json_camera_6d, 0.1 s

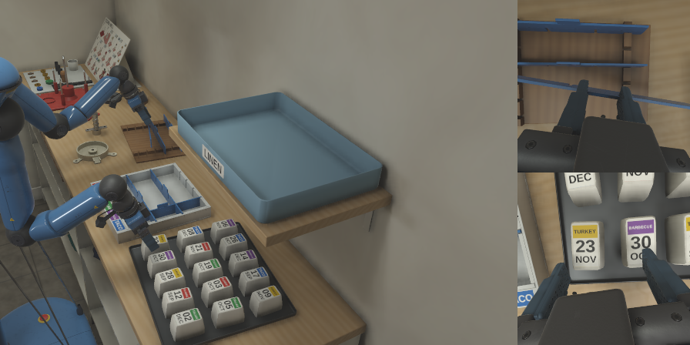R -340 195 1575, 28 69 67, 50 49 -71, 94. L -468 -225 2163, 37 72 59, 24 53 -81, 39. Base. Camera 1141, 6 -84 -54
{"right": {"position": [-0.340, 0.195, 1.575], "rotation": [0.819, -0.536, 0.205, 0.500, 0.492, -0.712], "gripper": 0.094}, "left": {"position": [-0.468, -0.225, 2.163], "rotation": [0.896, -0.444, -0.024, 0.243, 0.534, -0.810], "gripper": 0.039}, "base": [0.000, 0.000, 0.000]}

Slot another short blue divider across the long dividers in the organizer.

{"right": {"position": [-0.340, 0.195, 1.575], "rotation": [0.819, -0.536, 0.204, 0.500, 0.493, -0.712], "gripper": 0.094}, "left": {"position": [-0.454, -0.192, 2.117], "rotation": [0.921, -0.363, -0.140, 0.081, 0.531, -0.843], "gripper": 0.031}, "base": [0.000, 0.000, 0.000]}
